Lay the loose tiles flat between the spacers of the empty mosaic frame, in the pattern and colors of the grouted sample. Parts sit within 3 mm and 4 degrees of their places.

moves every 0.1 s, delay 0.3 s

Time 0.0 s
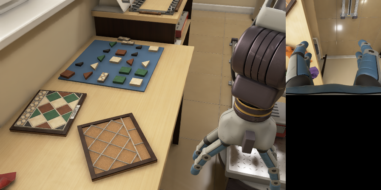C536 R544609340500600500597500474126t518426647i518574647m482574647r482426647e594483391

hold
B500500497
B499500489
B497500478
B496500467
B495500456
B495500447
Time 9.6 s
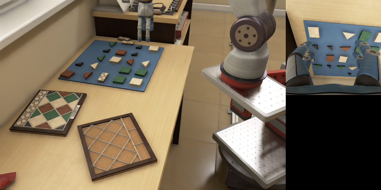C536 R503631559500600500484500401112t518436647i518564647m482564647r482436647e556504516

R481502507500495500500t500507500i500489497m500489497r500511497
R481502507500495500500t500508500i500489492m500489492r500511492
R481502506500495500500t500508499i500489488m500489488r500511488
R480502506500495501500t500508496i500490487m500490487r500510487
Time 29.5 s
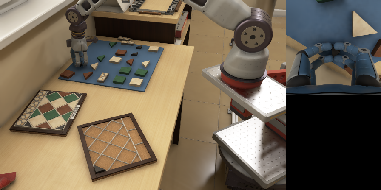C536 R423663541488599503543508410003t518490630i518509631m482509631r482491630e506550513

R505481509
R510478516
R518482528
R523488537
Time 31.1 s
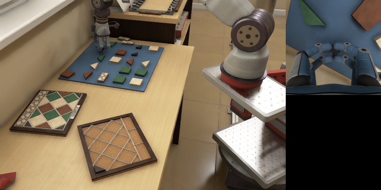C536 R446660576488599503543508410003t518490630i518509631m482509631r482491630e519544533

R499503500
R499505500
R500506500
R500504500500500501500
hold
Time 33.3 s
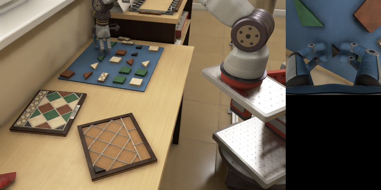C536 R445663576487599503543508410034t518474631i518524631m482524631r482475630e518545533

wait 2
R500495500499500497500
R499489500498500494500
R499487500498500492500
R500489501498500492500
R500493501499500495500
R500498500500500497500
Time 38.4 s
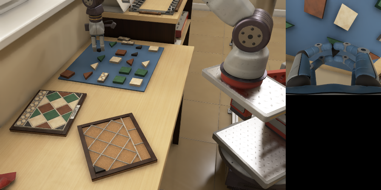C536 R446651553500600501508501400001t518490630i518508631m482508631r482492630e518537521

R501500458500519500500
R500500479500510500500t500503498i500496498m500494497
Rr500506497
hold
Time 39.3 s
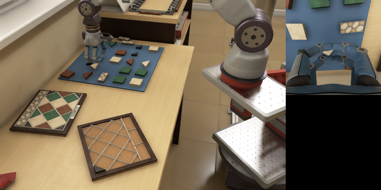C536 R447651528500600500468500405000t518492630i518504629m482506630r482494630e518529506

R494501509500512500500t500488501m500514501
R494500509500519500500r500493500
R494501509500525500500
R494501509500531500500
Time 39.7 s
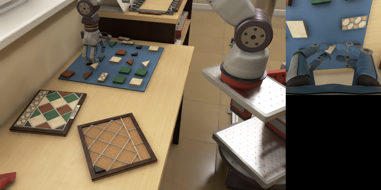C536 R445651530500600500464500407021t518480631i518517631m482518630r482482630e517531508

R494501508500536500500t500501499
R494500508500537500500
R494501508500537500500
R494502509500538500500
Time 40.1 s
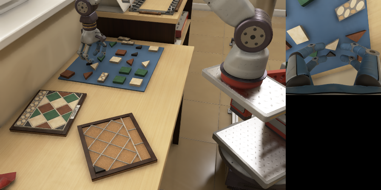C536 R442651534500600500434500425034t518474632i518525631m482525631r482475630e515534510

R494503509500538500500
R494503508500537500500
R494503508500537500500
R494504508500536500500
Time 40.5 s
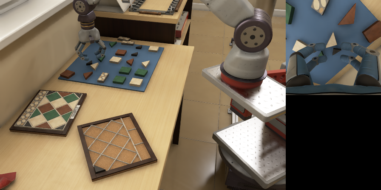C536 R440652538500600500404500472033t518475631i518525631m482525631r482475630e514536512

R495504508501533500500
R496506506501527500500
R496507505500520500500
R497508504500513500500
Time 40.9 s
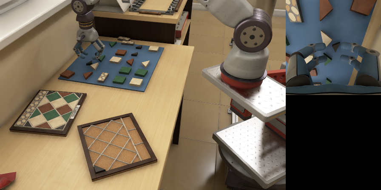C536 R437653541500600500404500527033t518475631i518525631m482525631r482475630e512540514

R498507503500507501500
R499505501
R500502500500500500500
R500500500
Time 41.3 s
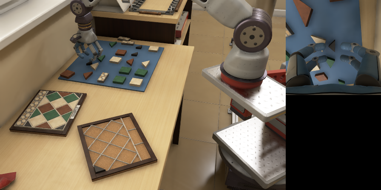C536 R436656544500600500417500556033t518475631i518525631m482525631r482475630e510543515

hold
hold
hold
hold
R500504499t500502500i500497500m500497499r500502500
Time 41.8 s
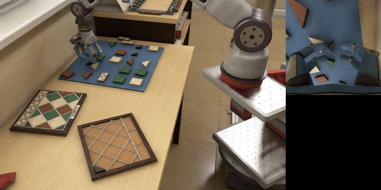C536 R435657544500600500418500558033t518475631i518525631m482525631r482475630e510544516

R500508499500499500500t500505500i500495500m500494499r500505500
R500510499i500495500
R499509500t500503500i500495500m500495500r500505500
R499508500t500502500i500495500m500495500r500505500
R500505500t500502500i500496500m500496500r500505500
Rt500503500i500497500
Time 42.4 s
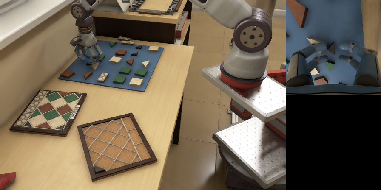C536 R435660544500600500418500557025t518479631i518521631m482520630r482479630e509545516

R500502500t500503500
Rt500499500i500497499m500498499r500502499
Rt500502499i500494497m500494498r500506498
Rt500502499i500494497m500493497r500506497
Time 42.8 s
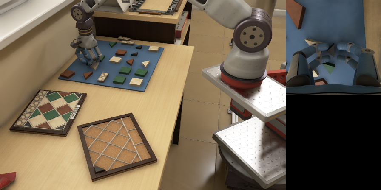C536 R435662544500600500418500557018t518482630i518516631m482516630r482484630e509547516

Ri500495498m500495498r500505498
Rt500503500i500496499m500496499r500504499
Ri500496500m500497500r500503500
Rt500502500i500498500
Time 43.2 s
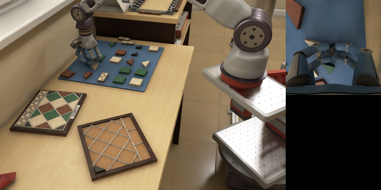C536 R435662544500600500418500557011t518484629i518512629m482512629r482488629e509547516

Rt500502500i500498500m500497500r500503500
Rt500502500i500498500m500497500r500503500
Rt500502500i500497500
Rt500502499m500496499r500504499
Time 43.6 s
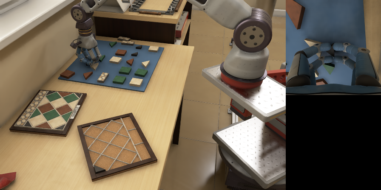C536 R435662544500600500418500557003t518488629i518507628m482508628r482492628e509547516

Ri500498500
hold
Rt500503500i500498500m500496499r500504499
hold
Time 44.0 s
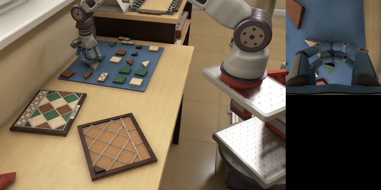C536 R435662544500600500418500557000t518489629i518505628m482508629r482493629e509547516

Rt500503499
R500500500m500495499
Ri500498500r500504499
R499501500t500503499
Ri500497499m500495498
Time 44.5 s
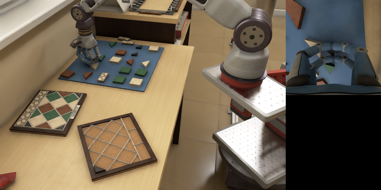C536 R435662544500600500418500557000t518490630i518504628m482507629r482494629e509547516

R500500500
Rt500503499
Ri500496498m500494497r500505497
Rt500504498r500506497
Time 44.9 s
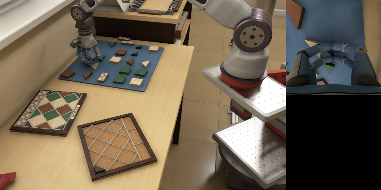C536 R435662544500600500418500557000t518491630i518504629m482506630r482494629e509547516

Rt500503499i500497499m500495498r500505498
Rt500500499i500501500m500499499r500501499
Rt500496500i500507501m500505500r500495500
Rt500494501i500511502m500509501r500491501
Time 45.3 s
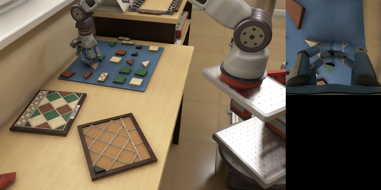C536 R435662544500600500418500557000t518491630i518503629m482506630r482494630e509547516

Rt500495501m500508501
Ri500507501r500494501
Ri500504501m500501500
Rr500499500
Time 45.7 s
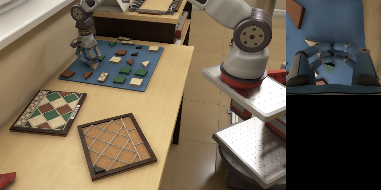C536 R435662544500600500418500557007t518487630i518510630m482512630r482489630e509547516

Rt500501500i500499500r500501500
Ri500499500
hold
hold
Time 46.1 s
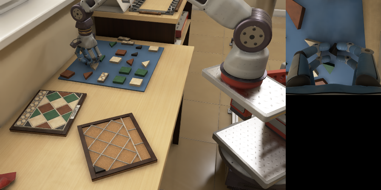C536 R435662544500600500418500557014t518485631i518515631m482515631r482485631e509547516

Ri500499500
R500499500t500497500i500502500m500502500r500497500
R501496500t500494500i500506500m500506500r500494500
R501492500t500491500i500510500m500509500r500491500
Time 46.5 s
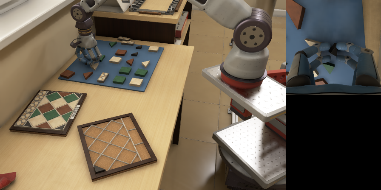C536 R435662544500600500418500557012t518486631i518514631m482515631r482486630e509547516

R500489500t500491501i500509500m500509500r500491500
R500490500t500495500r500494500
R500494500
Rm500501500
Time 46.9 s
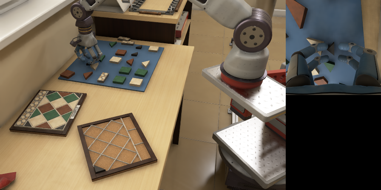C536 R435659544500600500418500557027t518479631i518521631m482521631r482479631e509546516

hold
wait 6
R500504500500501500500t500503500i500497500m500497500r500502500
R500507500500502500500t500506500i500494500m500495500r500506500
R500509500t500505500i500495500m500495500r500505500
